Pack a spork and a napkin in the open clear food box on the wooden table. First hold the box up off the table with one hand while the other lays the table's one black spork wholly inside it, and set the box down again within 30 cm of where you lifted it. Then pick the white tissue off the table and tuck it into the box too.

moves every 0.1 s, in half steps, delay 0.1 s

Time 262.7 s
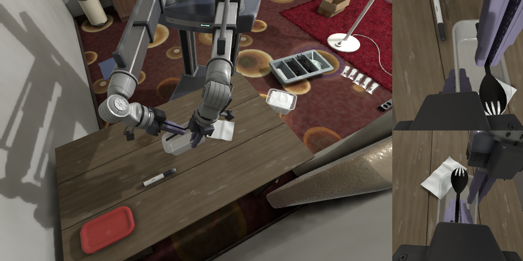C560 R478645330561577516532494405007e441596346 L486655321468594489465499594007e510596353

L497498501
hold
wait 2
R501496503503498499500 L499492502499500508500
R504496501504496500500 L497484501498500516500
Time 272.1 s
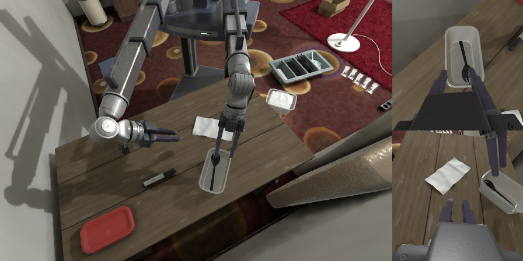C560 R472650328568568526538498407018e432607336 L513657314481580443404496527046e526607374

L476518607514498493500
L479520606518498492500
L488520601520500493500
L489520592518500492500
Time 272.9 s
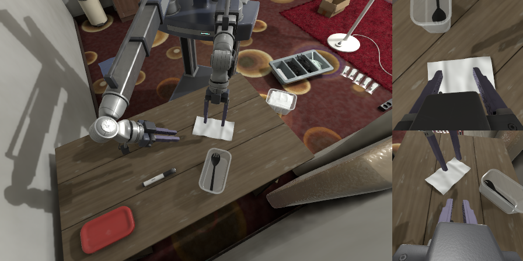C560 R472650328568568526538498407018e432607336 L507664349490591459403501525060e517607400

hold
hold
R500502500 L499502502
R500516500e500518500 L501516503e502518501
R501532503e500536500 L502532501e500536500
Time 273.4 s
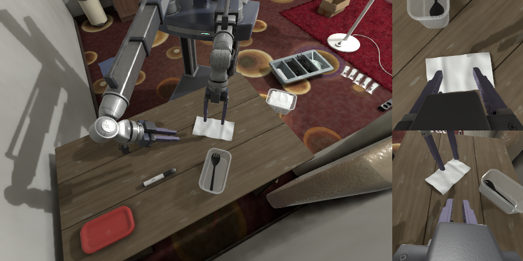C560 R472650328568568526538498407018e432607336 L507664350491591460403501525060e517607400

R501544503e501546503 L500544500e501546498
R499540502e500544500 L500542500e500544500
R500528500e498530499 L499528502e500530500
hold
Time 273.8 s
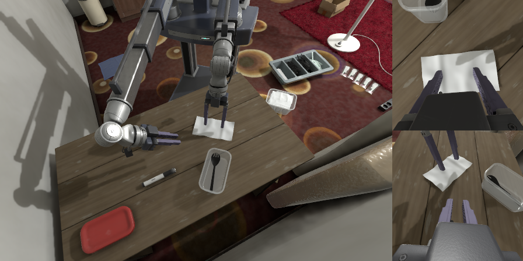C560 R472658328568568526538498407018e432615336 L507672350490591460403501525060e517615400

L499500502
R499496502
hold
hold
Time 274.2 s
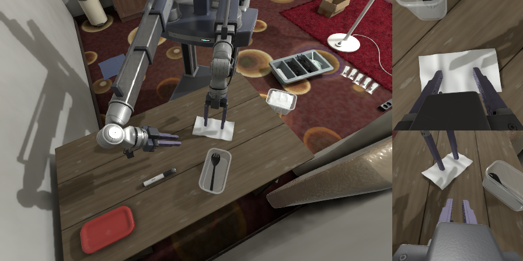C560 R472659328568568526538498407018e432616336 L507673351490591460403501525060e517616400

hold
L500500500
R500502500 L500502500
R500504500 L500506500
R499506502 L500508500
R499506502 L499506502
R499506502 L499506502
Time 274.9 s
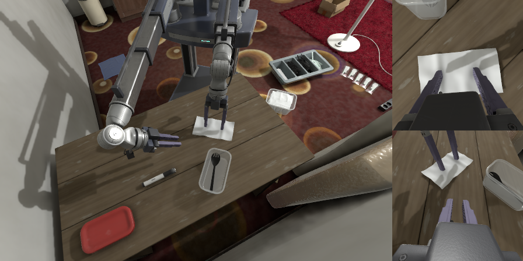C560 R472660328568568526538498407018e432617336 L507675350490591460403501525060e517617400

R500508500 L499508502
R500508500 L500508500
R499506502 L499508502
R499504502 L499506502
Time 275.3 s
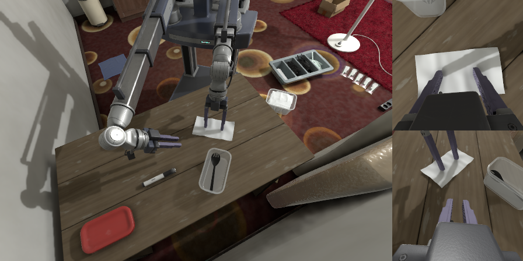C560 R472662328568568526538498407018e432619336 L507677350490591460403501525060e517619400

R500498500 L500498500
hold
hold
hold
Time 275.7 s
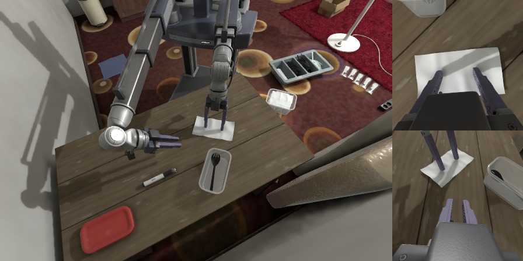C560 R472662328568568526538498407018e432619336 L507677350490591460403500525060e517619400

hold
hold
L499498502501500498492
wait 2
L500500500
hold
L502500501500500500492
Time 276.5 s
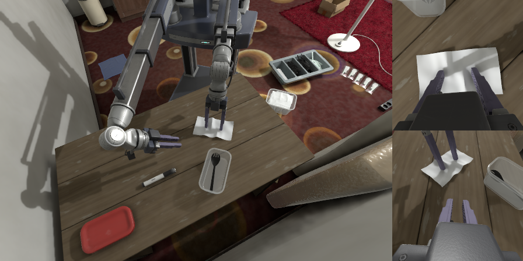C560 R472662328568568526538498407018e432619336 L507677351490591460403500525052e517619400

hold
L502498501501500498492
hold
L500498500501500498492
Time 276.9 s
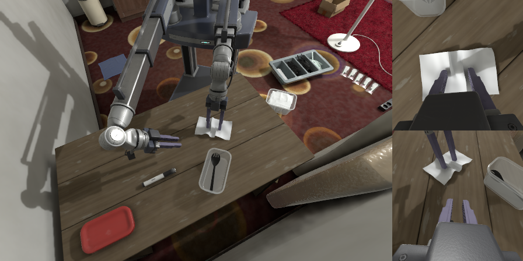C560 R472662328568568526538498407018e432619336 L507677351490591460403500525037e517619400

hold
L500498500500500500492
hold
L500498500500500500492
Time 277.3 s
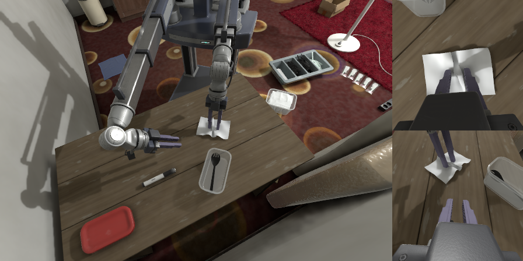C560 R472662328568568526538498407018e432619336 L507677351490591460403500525021e517619400

hold
L500498500501500498494
hold
L500498500500500500497
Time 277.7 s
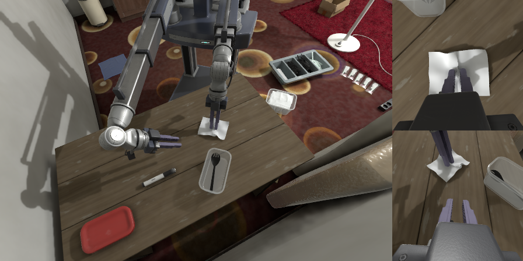C560 R472662328568568526538498407018e432619336 L507677351490591460403501525006e517619400

hold
hold
hold
L500500500501500498497
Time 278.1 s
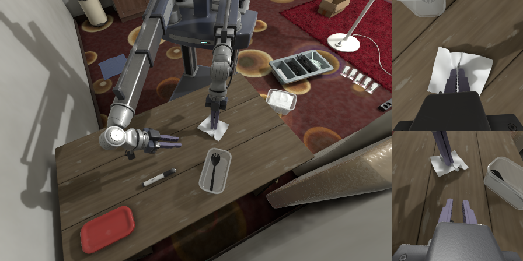C560 R472662328568568526538498407018e432619336 L507677351490591460403500525003e517619400

R499496502 L500498500
R500488500e500490500 L500488500e501490498
R500474500e500476500 L500474500e503476499
R500458500e500460500 L500458500e503460499
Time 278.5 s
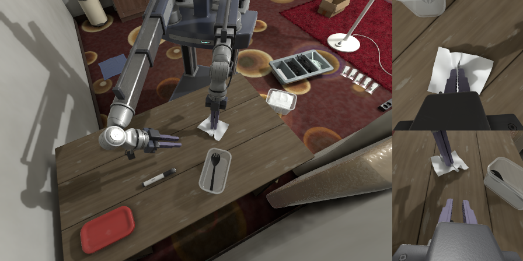C560 R472662328568568526538498407018e432619336 L507676350491591460403501525002e517619400

R499444502e496454499 L499444502e503454503
R499434502e493450497 L499434502e503450510
R499434502e494450498 L499434502e503450508
R499440502e498450499 L499438502e503450503
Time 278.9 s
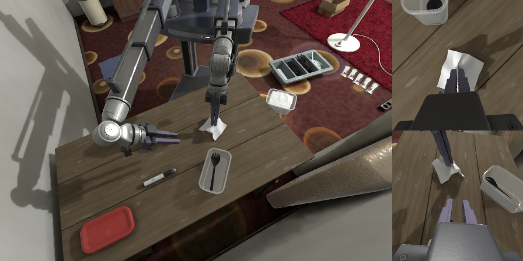C560 R472653328569568527538498407018e432610336 L507668350491591460403501525002e517610401

R500442500e500450500 L500438500504500500500e502450501
R500442500e498450499 L500438500e502450501
R500440500e498450499 L500438500e502450501
R499442502e500450500 L499440502e502450501
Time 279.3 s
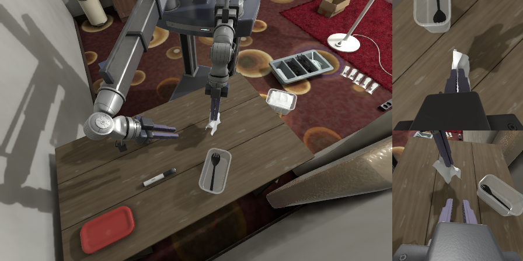C560 R472643328569567527538498407018e432600336 L507657350490591459403501525002e517600401

R499444502e500452500 L501440503e502452501
R499444502e500450500 L501440503e501450503
R499446502e502450501 L500444500e501450498
R499456502e506454502 L500454500e499454493
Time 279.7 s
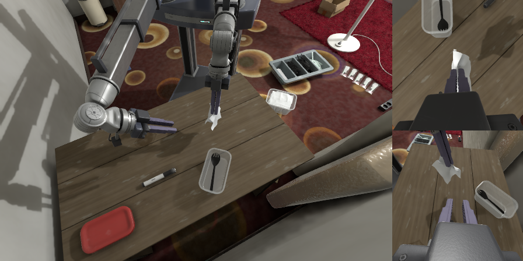C560 R472633328569567527538498407018e432590336 L507647351490591459403501525002e517590401

R500472500e504470501 L499470502e498470495
L499488502
hold
R501500503
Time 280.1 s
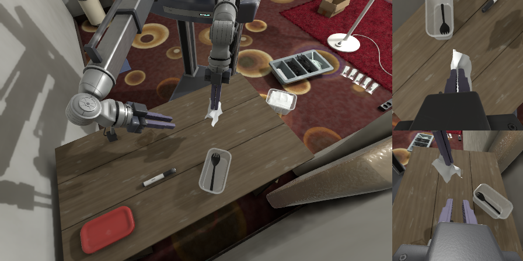C560 R472627328568569526538498407018e432584336 L507641351491592461403501525002e517584400

hold
hold
L498498478
L497498449501502498500
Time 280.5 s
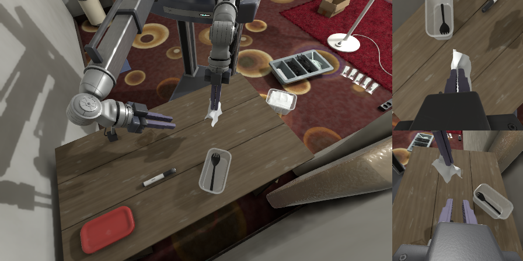C560 R472627328568569526538498407018e432584336 L507642350491592461403501525002e517584400

L495500416
L496500397500502496500
L496500386500502496500
L495498384500502496500
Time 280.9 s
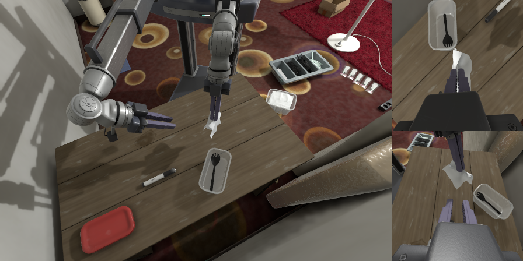C560 R472627328568569526538498407018e432584336 L506642337491592462403502526002e515584385

L495498384500502496500
L496498386500502496500
L497498395501502496500
L499498407501502496500
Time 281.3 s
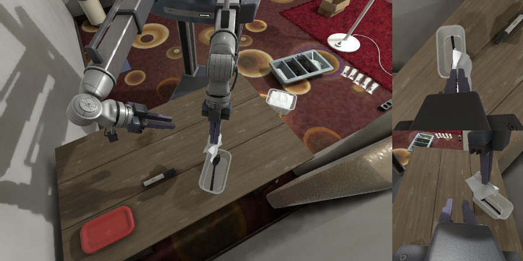C560 R472627328568568526538498407018e432584336 L505642314494592462404505527002e513584362

L498496426
L498496445499502497500
L499496471
hold
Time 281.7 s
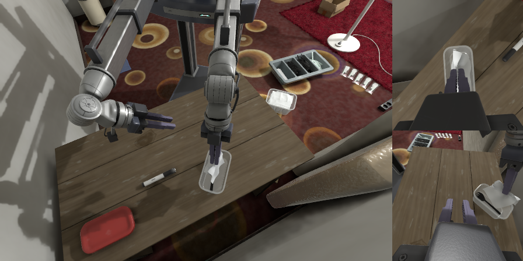C560 R472627328568568526538498407018e432584336 L504642297495593463404506529002e511584345

hold
hold
hold
hold
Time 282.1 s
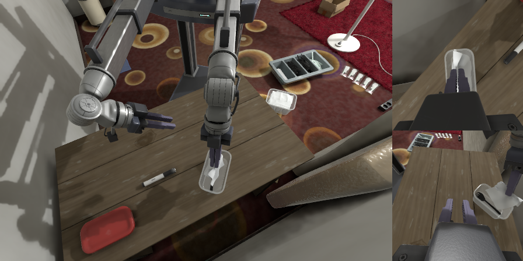C560 R472627328568568526538498407018e432584336 L504642296495593462404507529002e511584345

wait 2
R499500502 L499500502
R499510502e500514500 L499510502e502514501
R499528502e500530500 L499526502e502530501
R499544502e502542501 L499544502e501542496
R499558502e504550501 L499558502e501550492
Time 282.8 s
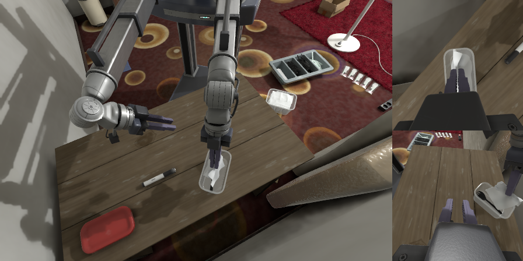C560 R472631328568569526538498407018e432587336 L504646297495593462404507529002e511587345

R499558502e506550502 L499560502e499550491
R499556502e504550501 L499558502e500550494
R499552502e502548501 L499556502e501548498
R499554502e502550501 L499556502e501550498
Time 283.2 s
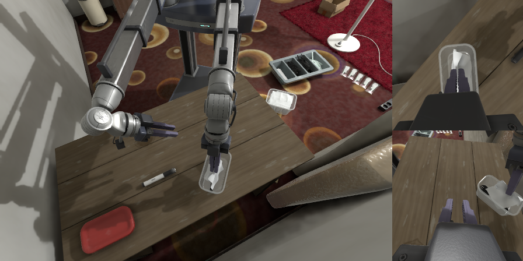C560 R472642328567570526538498407018e433597337 L504657297495593464404506529002e511597344

R499552502e502550501 L500556500e501550498
R499552502e500548500 L500554500e503548499
R499544502e498550499 L501548503e503550503
R499532502e494540498 L501534503e503540508
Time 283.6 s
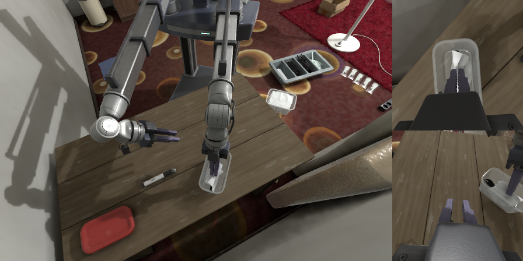C560 R472652328567570526538498407018e433607337 L504666296495593464404506529002e511607344

L499516502
hold
hold
hold
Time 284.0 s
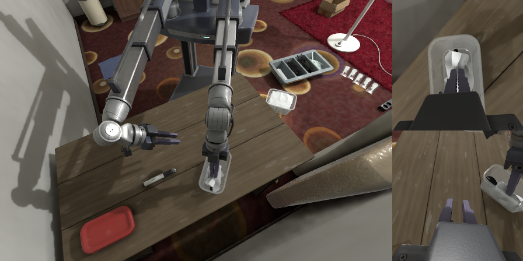C560 R472655328568568526538498407018e432612336 L504670296495593462404507529002e511612345

hold
L501498503500500500513
hold
hold
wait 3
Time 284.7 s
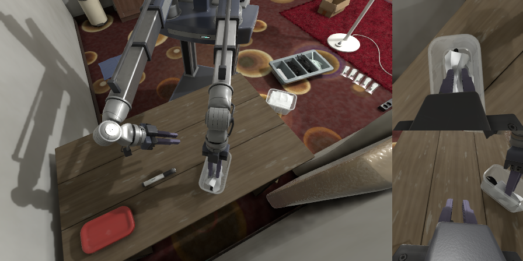C560 R472655328568568526538498407018e432612336 L505670297495593463404507529015e511612345

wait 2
R500496500 L499496502
R500486500e500490500 L499486502e500490500
R499470502e500474500 L499470502e500474500
R501452503e498458499 L500450500e501458503
R501438503e496450499 L499438502e502450505
